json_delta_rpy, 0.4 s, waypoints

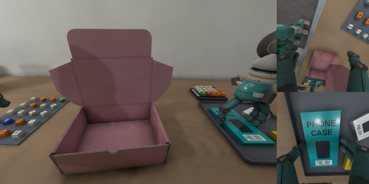R 466 -333 22, 0 -1 -100, -1 -100 1, 91, tips 0 -55 146, 12 54 147, -12 54 147. L 327 286 144, 8 -23 -97, 94 34 -1, 126, tips 0 75 145, 12 -74 147, -12 -74 147. Base. Head 0 28. Camera 199 0 275, 88 0 -47, 0 -100 0

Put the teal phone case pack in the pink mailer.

{"right": {"position": {"x": 0.1, "y": -0.2, "z": 0.1}, "grip": 0.63, "thumb": {"thumb_x": 0.0, "thumb_y": 4.8, "thumb_z": 0.0}, "index": {"index_x": 0.0, "index_y": -6.8, "index_z": 0.0}, "middle": {"middle_x": 0.0, "middle_y": -7.7, "middle_z": 0.0}}, "left": {"position": {"x": 0.0, "y": -0.1, "z": 0.0}, "thumb": {"thumb_x": 0.0, "thumb_y": -0.1, "thumb_z": 0.1}, "index": {"index_x": 0.0, "index_y": -0.4, "index_z": -0.1}, "middle": {"middle_x": 0.0, "middle_y": -0.4, "middle_z": -0.1}}, "base": {"forward": -0.2, "left": 0.1, "turn_left": 0.0}}
